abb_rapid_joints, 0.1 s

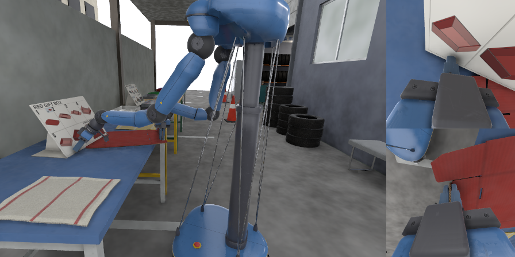R joints -21 2 104 1 -104 -109, 427 -75 815, 4 4 -100, 76 65 5, 7. L joints 3 28 60 -22 -54 35, 722 320 828, 55 33 -77, 51 -86 0, 0. Torso joints 681. Base. Camera -207 1075 1232, 33 -91 -26, -94 -35 3
T_ROB_R: MoveAbsJ [-21.4,1.9,104.5,1.1,-103.5,-108.8], vmax, fine, tool0;
T_ROB_R: g_MoveTo 7.4;
T_ROB_L: MoveAbsJ [3.4,28.2,60.4,-21.5,-54.1,34.8], vmax, fine, tool0;
T_ROB_L: g_MoveTo 0.0;
Set_torso [681.5];
Set_base [0.0,0.0,0.0];

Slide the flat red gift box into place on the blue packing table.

T_ROB_R: MoveAbsJ [-21.3,1.9,103.8,1.0,-103.6,-109.5], vmax, fine, tool0;
T_ROB_R: g_MoveTo 5.4;
T_ROB_L: MoveAbsJ [3.4,28.4,60.0,-21.6,-53.9,34.9], vmax, fine, tool0;
Set_base [0.0,0.1,0.0];
